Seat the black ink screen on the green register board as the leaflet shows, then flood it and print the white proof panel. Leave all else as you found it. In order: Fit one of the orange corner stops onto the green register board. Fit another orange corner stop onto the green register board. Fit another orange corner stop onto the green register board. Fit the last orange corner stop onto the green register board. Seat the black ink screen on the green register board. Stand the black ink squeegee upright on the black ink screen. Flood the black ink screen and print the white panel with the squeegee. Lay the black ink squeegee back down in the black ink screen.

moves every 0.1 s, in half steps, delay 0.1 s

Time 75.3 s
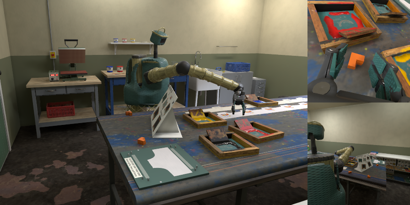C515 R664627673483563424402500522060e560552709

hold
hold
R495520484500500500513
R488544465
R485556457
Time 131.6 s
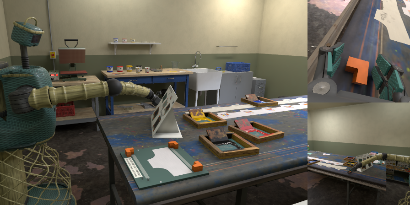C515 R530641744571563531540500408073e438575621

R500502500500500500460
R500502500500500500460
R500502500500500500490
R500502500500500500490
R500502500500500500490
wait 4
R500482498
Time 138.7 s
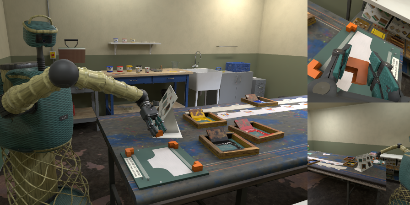C515 R510613537545563437419500442043e413534487

R485506463500506500500 B500500500
R469514424500512500500
R461518403500514500500
R460518405500514500500
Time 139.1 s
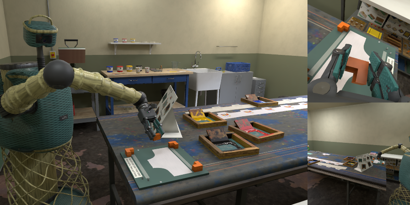C515 R505616523541563434415500447043e407535478

R464520411500514500500
R464526413500514502500
R464530411500514502500
R464532413500514500500
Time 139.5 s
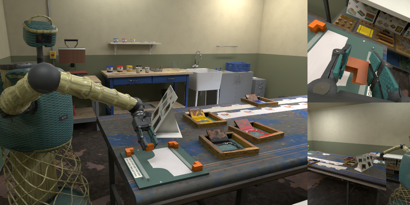C515 R498620507535563431411500455043e401536470

R467534424500512500500
R472532438500510500500
R483522457498508500500
R490512475
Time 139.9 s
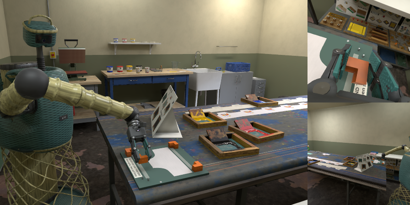C515 R492627491529563428407500462043e394540461

R495504490
hold
R500498500
hold
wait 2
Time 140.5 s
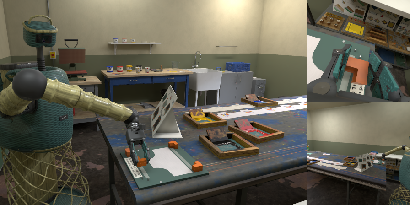C515 R491628488529563428407500463043e392541459

hold
R500498502
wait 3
R512500475
R522504447502500502500
R525506434
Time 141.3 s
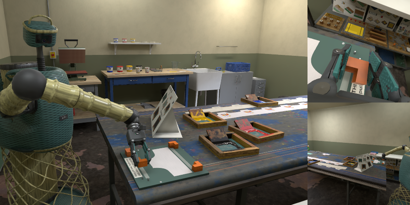C515 R492628485528563427407500463043e392541459

R523508435
R517514455500500500500
R510522475
R505522490
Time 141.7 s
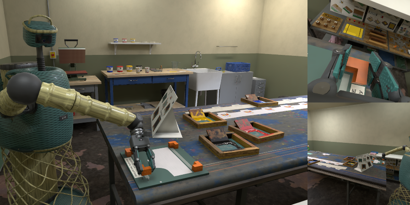C515 R497631473527564428407499464043e390543456

R500518498
R500512502
R500512502
R500512502
